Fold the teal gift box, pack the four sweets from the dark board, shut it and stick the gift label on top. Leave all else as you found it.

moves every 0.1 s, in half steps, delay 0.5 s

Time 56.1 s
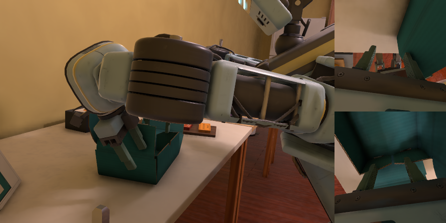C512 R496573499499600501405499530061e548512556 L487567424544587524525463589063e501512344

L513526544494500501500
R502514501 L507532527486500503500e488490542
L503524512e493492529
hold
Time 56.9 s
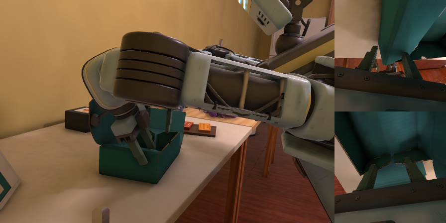C512 R496573499499600501405499530062e548512556 L492573442543588519525468591056e494511360

L503532512477500506493
L502536508471500507500
L497534497471500509495
L495530489471500509500
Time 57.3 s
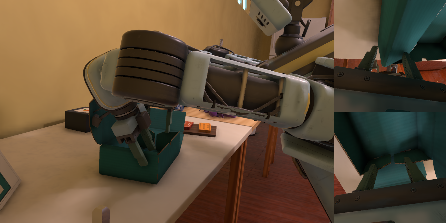C512 R496573499499600500405499530061e548512556 L492573442542589519525469592056e494511361

L495526489475500506490
L495518489484500504500
L496516491494500501497
hold
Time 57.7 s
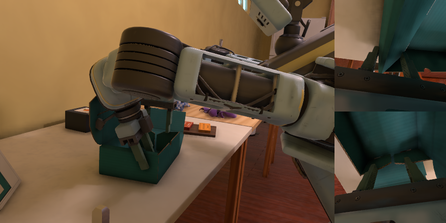C512 R497573499499600500405499530061e548512556 L492579443538592504526485595045e492509369

hold
hold
L497500495500500500468
L496500491
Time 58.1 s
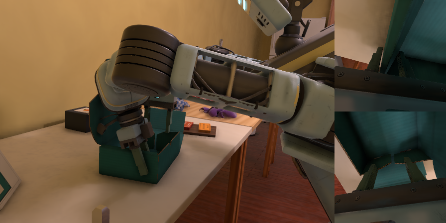C512 R497573499499600500405499530062e548512556 L492584441535593491527500596032e491509376

L496498493
hold
hold
hold
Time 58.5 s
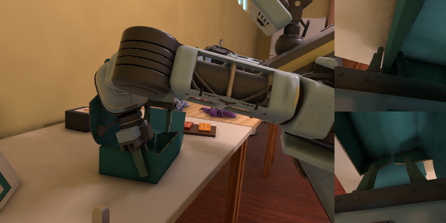C512 R497573499499600500405499530062e548512556 L492584440535593491527500596025e491509376

L498500500500500500500
hold
hold
L498514500498500500508
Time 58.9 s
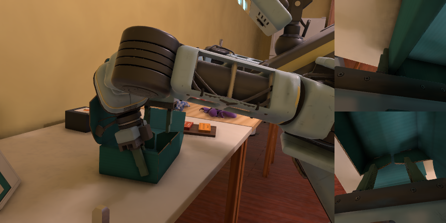C512 R497573499500600501405499530061e548512556 L491584439535593490527500596009e491509374

L498528500e497506513
L500538500494500501508
L500544498493500504500
L501540498490500500508
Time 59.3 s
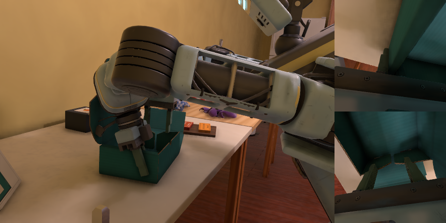C512 R497573499500600501405499530061e548512556 L491584439535593490527500596008e491509375

L505538497484498496510
L507536494482498494505
L507534494482502492500
L506536490481504490500
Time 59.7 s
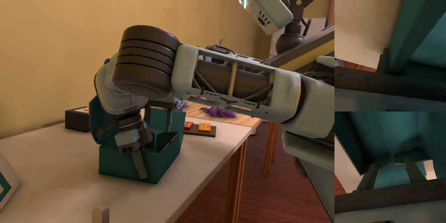C512 R497573499499600501405499530061e548512556 L491586439532594490527501596010e491509376

hold
L508538492
L508538492485506489496
L508538492485506489509
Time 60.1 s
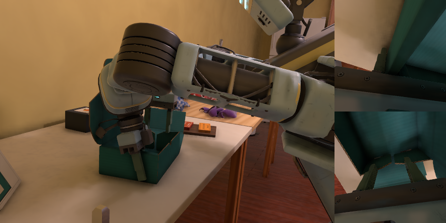C512 R497573499499600501405499530061e548512556 L490588439528595488524505597018e491508377

hold
L508536492
hold
hold
hold
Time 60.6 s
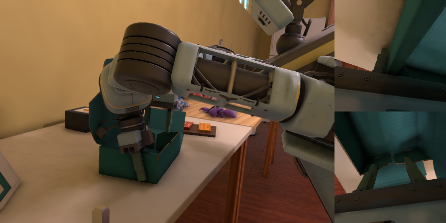C512 R497573499499600501405499530061e548512556 L490588439527595487524507597018e491508378

R500494502500502498500 L509524496498506484490
R500476502500506498469 L510514498510508481500
R500464502498516499500 L509512496505504480493
R502464501497524497500 L507512494496500484495
R502468501497530495500 L507514494493500487495
R500470502497534495500e503478497 L507514494493500487495
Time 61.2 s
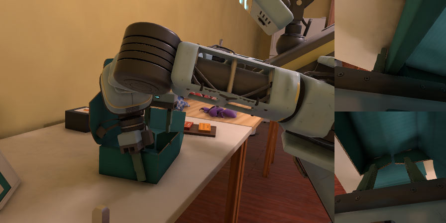C512 R497573499499600501405499530061e548512556 L490588439527595486524508597019e491508378

R501472504497536495500
R501474506496536493494
R505478511496536493500
R508484517496536493500
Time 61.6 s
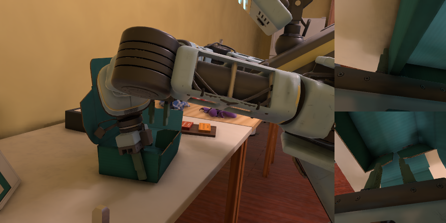C512 R497566500501600499408502540032e549510557 L490587440529595493527499596009e491509374

R514488523496534491500
R517492529495534489500
R518494533495534489500
R518494533496534491500e527496524 L507514494495500487500
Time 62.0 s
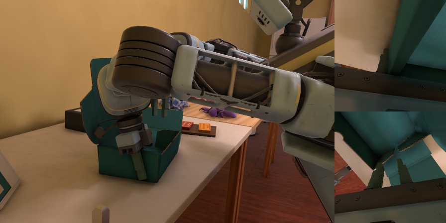C512 R498560500504600496420506560030e550506557 L490587440529595493527499596009e491509374

R519494534496536491500e529492524
R521496534495534489538
R522498538495534487500
R524500546494532485500
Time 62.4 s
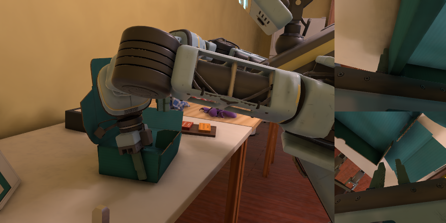C512 R501557505510599491442513581024e554506561 L490587440529595493527499596009e491509374

R528502555494532485500
R529504561494532483500
R530506565493530481500
R532508564493530481500e546508528
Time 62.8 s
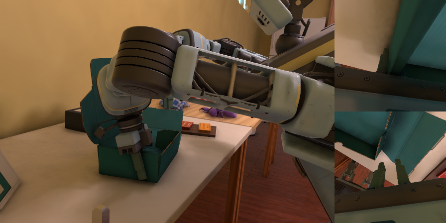C512 R505555512514598484466519592025e560505566 L490587440529595493527499596009e491509374

R529508561494530483500
R526512555492528483500
R517532535490522486500
R507552513492516492500
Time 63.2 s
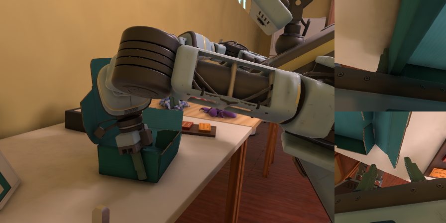C512 R511555523519595476492526596062e568508573 L490587440529595493527499596009e491509374

R497574486491508498500
R491584471490502500500
R492558477
Re498498499
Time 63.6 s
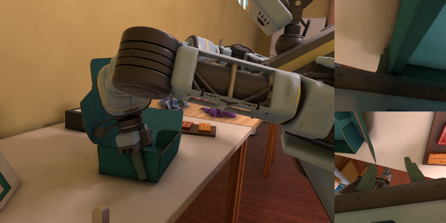C512 R518557536525591466517531594062e577511579 L490587440529595493527499596009e491510374

hold
hold
hold
hold
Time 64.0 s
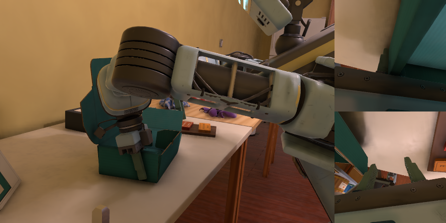C512 R519571535526587457525537590062e578518580 L490587440529595493527499596009e491510374

R478502468500498500500
R459500436500496500500
R462488429500496500500
R477476442
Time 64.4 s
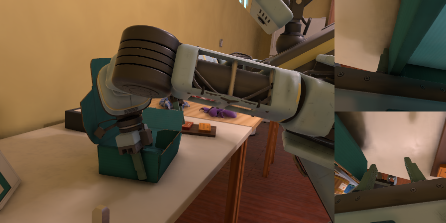C512 R518574534525587457525537589062e578518580 L490587440529595493527499596009e491509375

R485474446
R486480442e470484481
R483490440e467484475
R483500440
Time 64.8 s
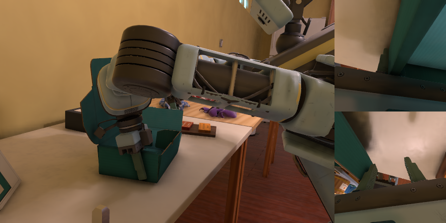C512 R514574527526587457523537590062e572518577 L490587440529595493527499596009e491509374

R485506448
R487514454500500500496
R484516450
R483520447500500500500
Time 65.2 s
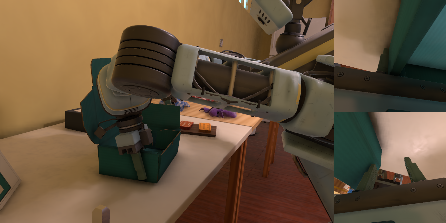C512 R510569515526587457523537590062e565516572 L490587440529595493527499596009e491509374

R487528456508500498500
R491532473514500497500
R495524489
R498512499504500499497
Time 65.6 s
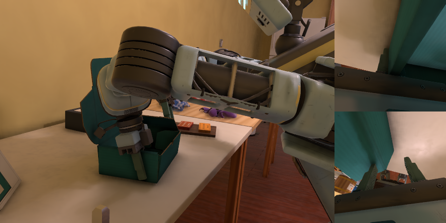C512 R508569504526587458523537590058e559515568 L490587440529595492527499596009e491510374

hold
hold
hold
hold
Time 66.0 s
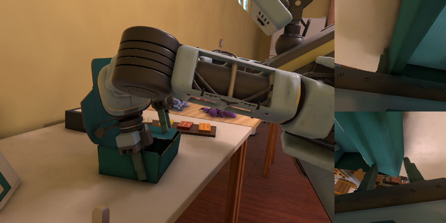C512 R505574495527588462523533592058e552516562 L490588440529596492527499596009e491509374

hold
hold
hold
hold
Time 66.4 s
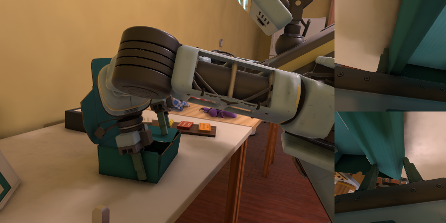C512 R505575494527589463523531592055e551517561 L490587440529595492527499596009e491509374

R500516498511502495497e488488484
R501530498523502492494
R500536498527502493500
R501538504529500493495
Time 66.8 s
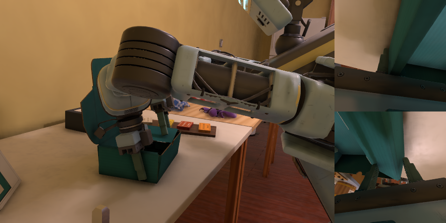C512 R505575495527589463523531592055e551517561 L490587440529595492527499596009e491509374

R502530510529500493500
R502526510525500494489
R501520512516500496500
R500516508
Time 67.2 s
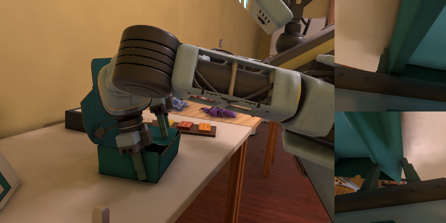C512 R505577494529591470525523594049e549515558 L490588440528596493527499596009e491509374

R500512508
hold
hold
hold
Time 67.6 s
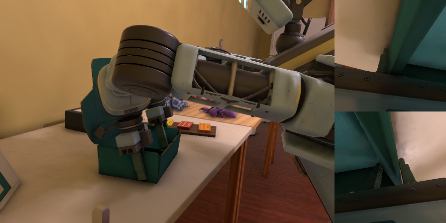C512 R506584496534593489525502597034e544514551 L490588440528596492527500596009e491509374

hold
hold
hold
R501502506500500500466
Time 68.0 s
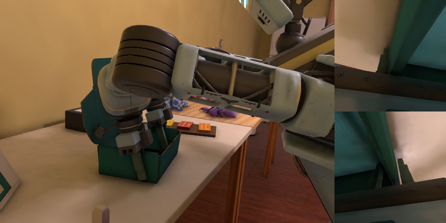C512 R506585497534593491525500597034e544514551 L490588440529596493527499596009e491509374

R502500510
R502500510
R499498504
hold
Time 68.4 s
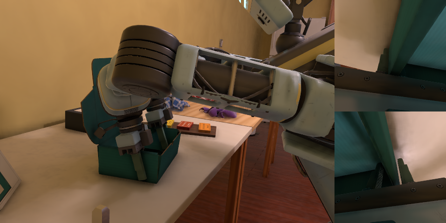C512 R506586497534593491525500597034e544514551 L490588440529596493527499596009e491509374

hold
hold
R497512497500500500508
R497526497502500500500
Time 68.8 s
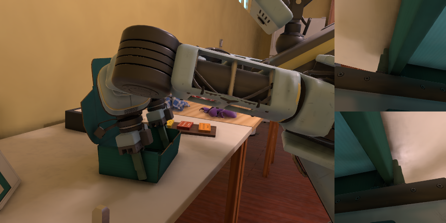C512 R507586499534593491525500597012e545514552 L490587440529595492527499596009e491509375

R498536499503500497508
R498542499503500497500e489516488
R500540498507500494508e485510481
R502538500510500489510
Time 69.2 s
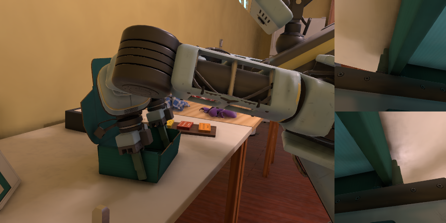C512 R507586499535593492526499597008e544514552 L490587440529595492527500596009e491509375

R504536499511500485505
R506532499510498483500
R507532496508498482500
R507534496
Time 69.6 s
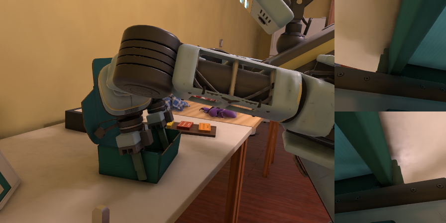C512 R506588499532595493525499597010e544515552 L490588440528596492527500596009e491509375

R507534496503494481500
hold
hold
R508536498
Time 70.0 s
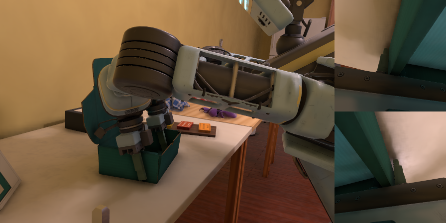C512 R506589500530595499527493596016e543513550 L490588440528596492527500596009e491510374

R508538498
hold
R508538498502494481514
R507530496494494483500
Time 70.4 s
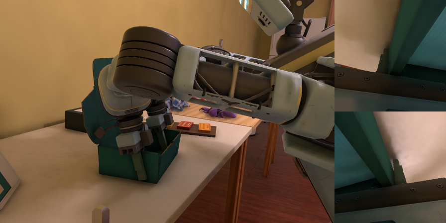C512 R506589500530595500528491595016e543513550 L490588440528596492527500596009e491510374

R506520492486494487531
R506512492483496488500
R507504494485498489500
R505504497489498490500
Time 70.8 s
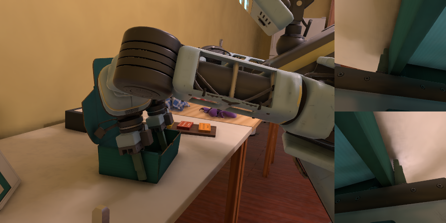C512 R506589500530595500528491595016e543513550 L490588440528596493527499596009e491510374

hold
hold
hold
R504500499499500494496 L507506496494498485537
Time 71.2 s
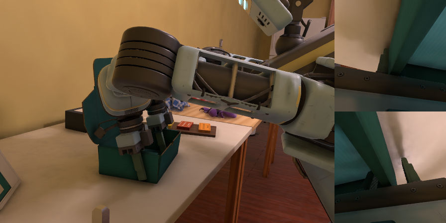C512 R506589499530595495526497596050e544514552 L490588440528596493527499596009e491510374

R504492499 L507498496494496485500
R502486500 L505488497
R500484500 L503482497e501490506
R500488500500500498500 L502486500e501490506
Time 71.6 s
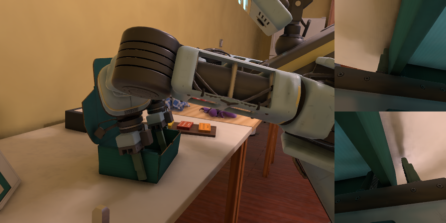C512 R506588499532594491525500597050e544515553 L490588440529596493527499596009e491510374

L502496500
hold
hold
R504500483500504500500 L494500483500504500494
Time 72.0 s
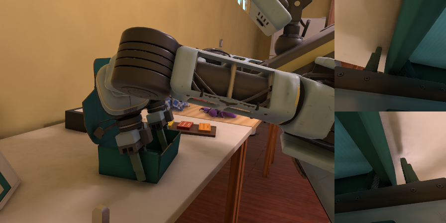C512 R507587499534594491525500597046e545515553 L491586439532594492525500597046e491510374

R508500467500508500500 L490502469500508500490
R506500474500506500500 L492502477500508500490
L498500492498504500490
R500502500 L500500500498500500470
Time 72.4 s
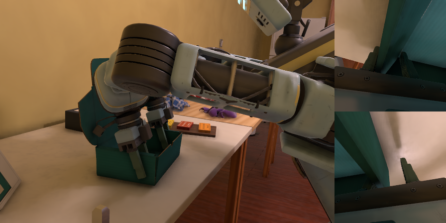C512 R507585499535593491526500597046e545514552 L491584439535593491525500597046e492508375

hold
hold
hold
hold
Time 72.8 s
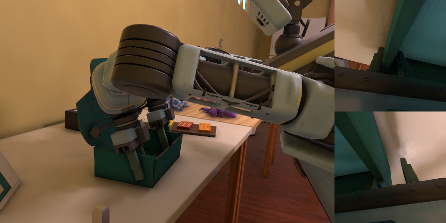C512 R508585495534593490529500596046e544514551 L490584435534593490529499596031e492509372

hold
hold
L498514499498500500508
L496530499496500501500
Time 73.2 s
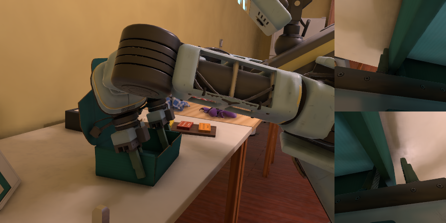C512 R508585494534593490529500596046e544514551 L489584435534593489529500596009e492509372

L496540499494500501500
L497544497492500502508
L499542494488500501500
L502540493485500498510
L504538493483500496505
L506536492482500492500
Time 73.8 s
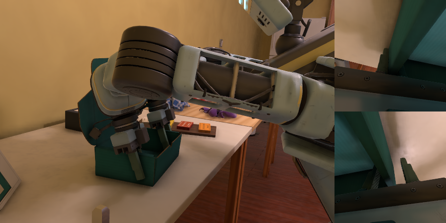C512 R508585494534593490529500596046e544514551 L489586435534593489530500595010e492509372

L509536494483502490500
L509538494485502487500
hold
L509540494486506487500
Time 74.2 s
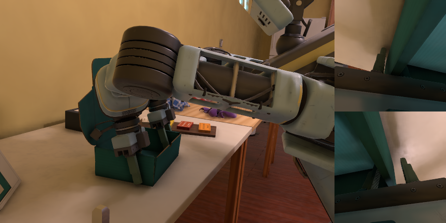C512 R508585494534593490529500596046e544514551 L488588435528595488529504596020e492510373

hold
hold
hold
R494506501500502500497 L507530496494506485514
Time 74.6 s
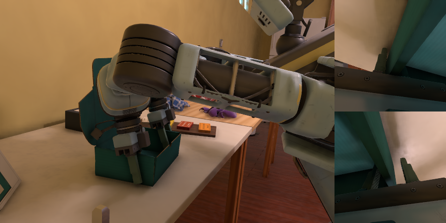C512 R508585494534593490529500596046e543514551 L488588435526595485526508596016e491509375

R490510502e497496495 L506520499502508483530
R492512502 L506508501506506482500
R496510499 L506496499504504483500
L504488499501502485500e500498502
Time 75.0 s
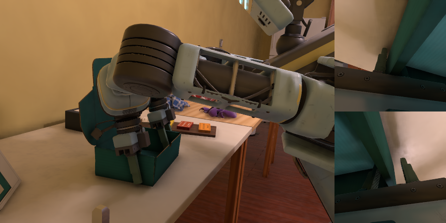C512 R508585494534593490529500596046e544514551 L488588435526595485526508596016e491509375

R497502503 L499486502
R480500519500500500497 L482488521499502494500
R462500538500502500500 L462494538
R454502546500502498497 L452502547500502498500
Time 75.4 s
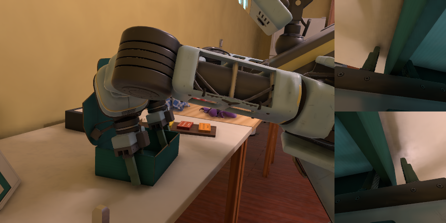C512 R507587494534593489530500595046e543514551 L488587436529595490529501596046e492510373

R455502544 L453502544500502500500
R474502527500500500497 L472500528
hold
R500502500500500500497
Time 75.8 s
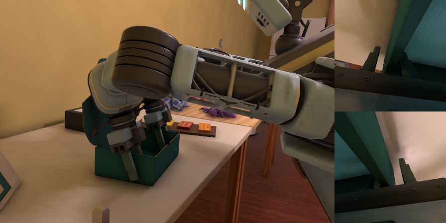C512 R504587497534594489530500595040e543515550 L486585438534593489530500595046e491509375

L500502500
R500500500500500500497
hold
R500502500500500500497
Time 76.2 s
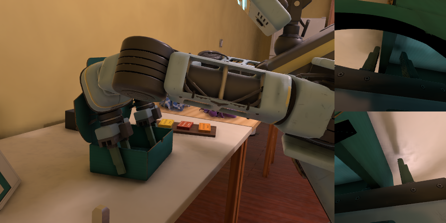C512 R497587504534593489531500595034e542517549 L478585446534593489531500595046e490513385

hold
R500502500500500500497
hold
R502500500500500498497
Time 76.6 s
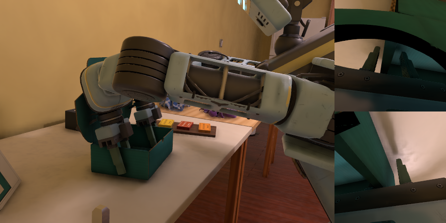C512 R497587504534593489531500595028e542517550 L478585446534593489531500595046e490513385

hold
R500502500500500500497
Re500494498
R500502500500500500497
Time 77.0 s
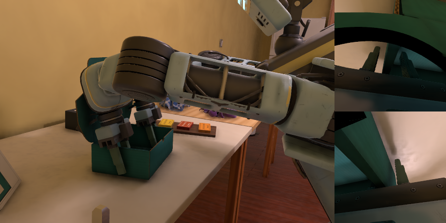C512 R497587504534594489531500595022e542517550 L478585446534593489531500595046e490513385

hold
R500502500500500498497
hold
R500502502500500498497
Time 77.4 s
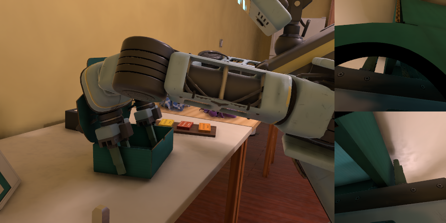C512 R497587504534594489531500595016e542517550 L478585446534593489531500595046e490513385

hold
hold
hold
R488502509498504499495 L507500502
